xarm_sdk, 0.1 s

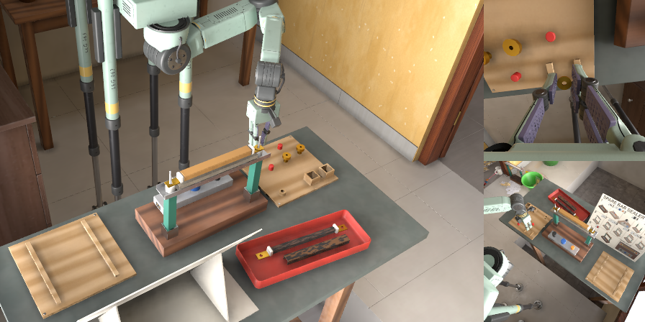R 528 159 80, 0 1 -100, -11 -99 -1, 21. Base. Camera 1525 -690 1166, -58 46 -67, 55 83 10
arm.set_servo_cartesian([528.3, 159.1, 80.5, -179.4, -0.1, -6.4])
arm.set_gripper_position(148)
base.move(0.0, 0.0, 0.0)

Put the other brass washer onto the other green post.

arm.set_servo_cartesian([536.3, 117.4, 118.5, -179.8, 0.1, -16.4])
arm.set_gripper_position(114)
base.move(-0.1, 0.1, 0.0)
